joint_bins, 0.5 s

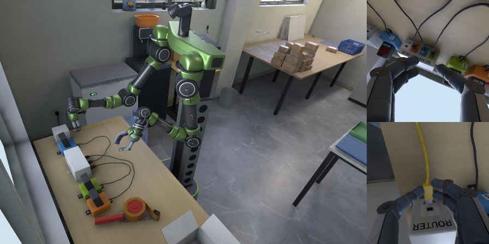R joints -11 33 70 -35 -97 -101, 660 -157 852, -3 8 -100, -28 96 9, 11, tips 0 -14 144, 12 14 147, -12 14 146. L joints -23 -19 141 -43 -103 -49, 437 180 951, 74 -8 -67, -20 92 -33, 30, tips 0 24 145, 12 -23 146, -12 -23 146. Torso joints 599. Base. Camera 600 1173 1906, -39 -70 -60, -91 40 13

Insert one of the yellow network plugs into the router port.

126 138 110 126 132 134 0 128 128 128 128 128 128 128 128 128 128 128 128 128 128 128 62 128 128 128 128 128 128 128 128 128 128 128 128 128
